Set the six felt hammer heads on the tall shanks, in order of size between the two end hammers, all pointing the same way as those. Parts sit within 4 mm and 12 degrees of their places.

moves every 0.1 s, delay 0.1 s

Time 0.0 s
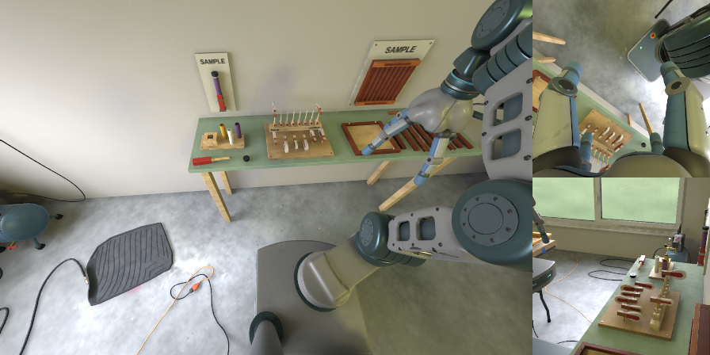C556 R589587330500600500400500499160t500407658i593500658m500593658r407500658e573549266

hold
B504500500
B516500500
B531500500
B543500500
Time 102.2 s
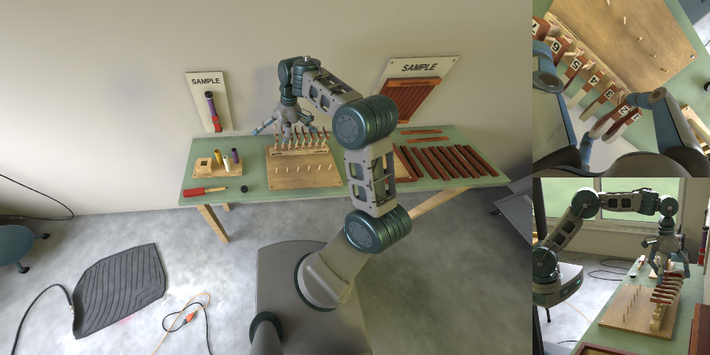C556 R518632394500600503400500491160t500374636i525500657m500627635r412500657e551563328

R500504500
hold
R500501500
hold
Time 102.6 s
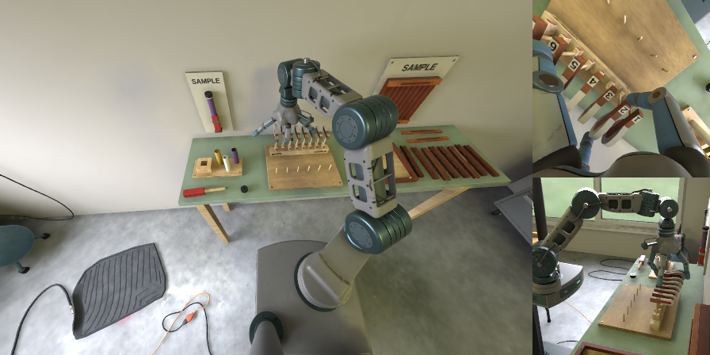C556 R518633394500600504400500491160t500374636i525500657m500627635r412500657e551563328

hold
R500503500
R500506500
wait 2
R500500500
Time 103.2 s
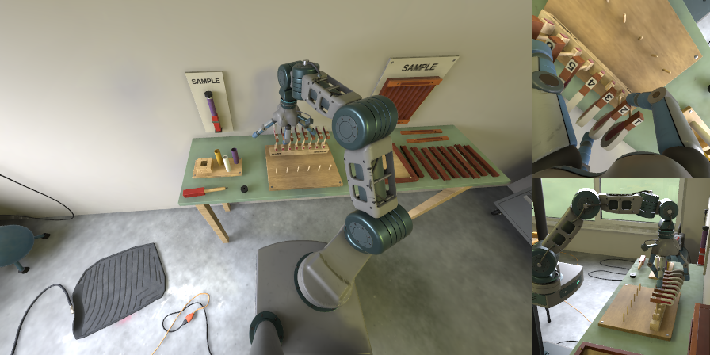C556 R518635394500600503400500491160t500374636i525500657m500627635r412500657e551563328

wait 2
Ri506500499r502500502
Rr505500503
Ri506500499
Ri508500500r505500503
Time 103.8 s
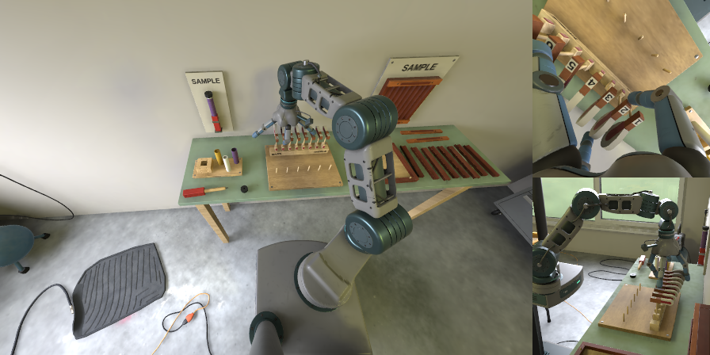C556 R518635394500600504400500491160t500374636i529500656m500627635r412500658e551563328

Ri508500501r504500503
Rr501500501
Ri503500501r496500499
Rr493500497
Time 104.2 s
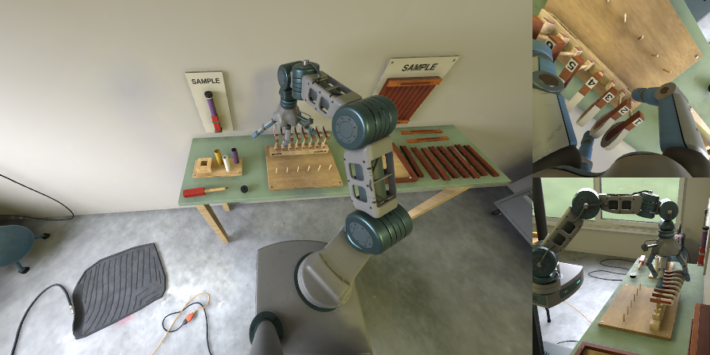C556 R518635394500600504400500491160t500374636i537500657m500627635r411500659e551563328

Rr492500496
Rr496500498
Ri501500500r501500500
hold
Rr502500501
R500495500
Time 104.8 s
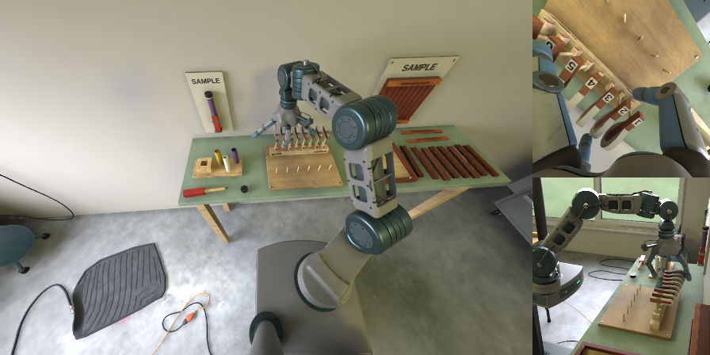C556 R518635394500600503400500491160t500374636i538500657m500627635r406500657e551563328

R500487500
R500476497
R500466491
R499466479
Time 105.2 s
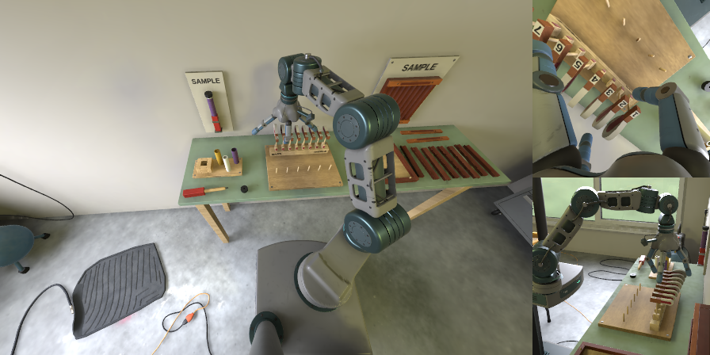C556 R518626393500600504400500491160t500374636i538500657m500627635r406500657e551561326

R498476463
R498485454
R498488453
R498490459
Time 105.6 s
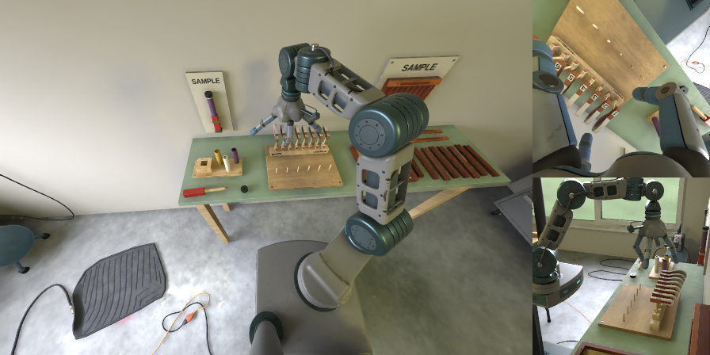C556 R518618378500600504400500491160t500374636i538500657m500627635r406500657e555555316

R498492466
R499493474
R499495482
R500497490
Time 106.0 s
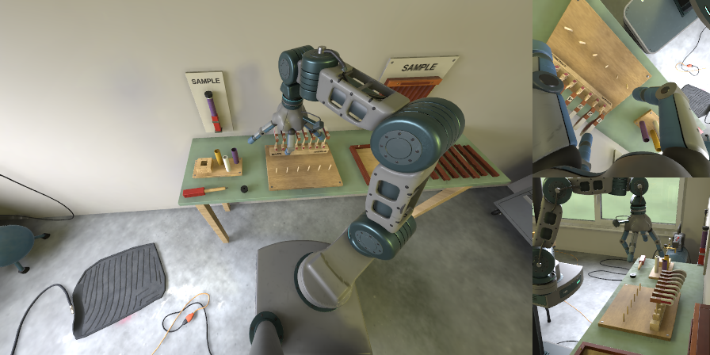C556 R517615365500600504400500491160t500374636i538500657m500627635r406500657e559551305

hold
R500500500
hold
hold
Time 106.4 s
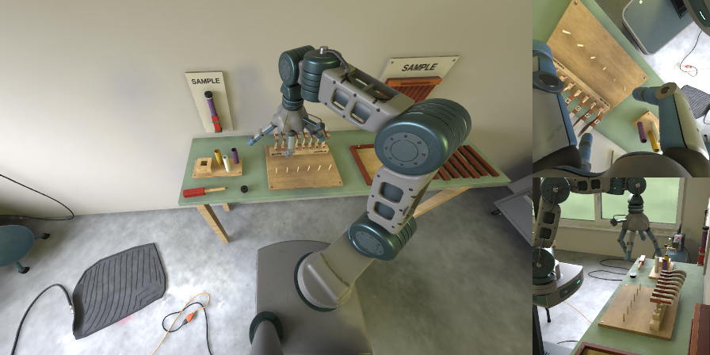C556 R517615363500600504400500491160t500374636i538500657m500627635r406500657e560551303

hold
hold
hold
hold
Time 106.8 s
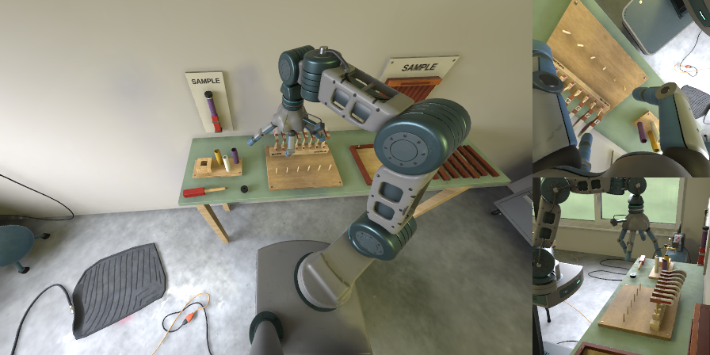C556 R517614363500600504400500491160t500374636i538500657m500627635r406500657e560551303

hold
hold
hold
hold
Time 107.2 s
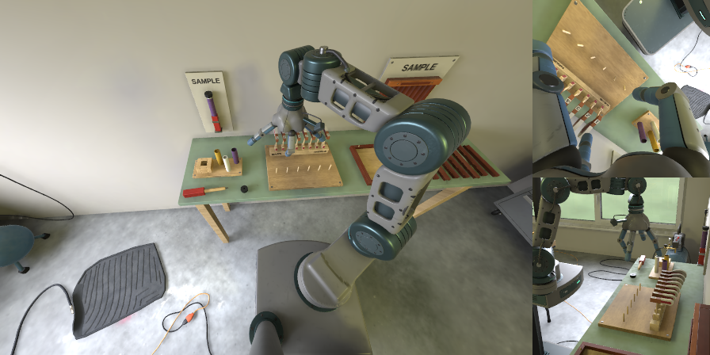C556 R517614363500600504400500491160t500374636i538500657m500627635r406500657e560551303

done
